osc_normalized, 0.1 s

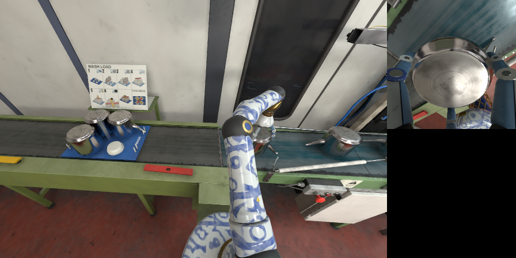R 604 -173 144, 0 0 -100, -93 -36 0, 139, tips 0 -79 146, 67 38 147, -67 38 147. Base. Camera 24 156 705, 73 4 -68, 6 -100 0

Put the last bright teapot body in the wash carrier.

[-0.001, 0.002, 0.108, -0.007, -0.001, 0.000, -0.75, 0.000, 0.000, 0.000, 0.000, 0.000, 0.000, 0.000, 0.000, 0.000, 0.000, 0.000, 0.000]
